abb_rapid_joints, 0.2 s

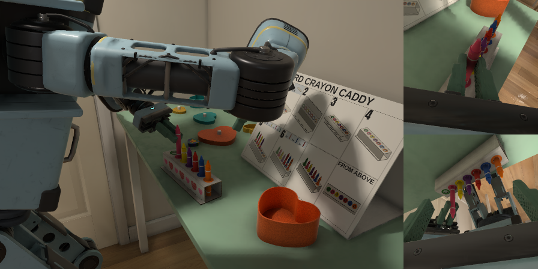R joints 101 40 -79 89 109 -101 -104, 459 -195 193, -42 20 -88, -42 -91 -1, 110. L joints 62 35 -81 126 19 -35 30, 359 -63 111, 33 -84 -42, -93 -37 1, 13. Torso joints 448. Base. Camera -2 -818 500, 46 78 -42, 86 -52 -2
T_ROB_R: MoveAbsJ [101.3,40.3,-79.2,89.3,109.2,-101.1,-104.0], vmax, fine, tool0;
T_ROB_R: g_MoveTo 110.0;
T_ROB_L: MoveAbsJ [62.3,34.7,-80.5,126.0,19.2,-35.2,30.2], vmax, fine, tool0;
T_ROB_L: g_MoveTo 12.7;
Set_torso [447.6];
Set_base [0.0,0.0,0.0];

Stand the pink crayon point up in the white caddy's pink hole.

T_ROB_L: MoveAbsJ [61.9,34.7,-80.7,125.5,18.9,-34.7,30.0], vmax, fine, tool0;
T_ROB_L: g_MoveTo 9.0;
Set_base [0.1,0.0,0.0];
